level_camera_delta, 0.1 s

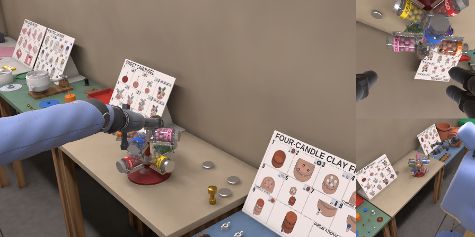R -155 605 1322, 20 45 87, -97 -1 23, 104, tips 0 -68 177, 15 59 178, -15 58 178. Base. Camera 899, -2 41 91, 100 5 0

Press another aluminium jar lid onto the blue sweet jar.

R527459514480501505481t500509500i500488500m500488500 B500500500
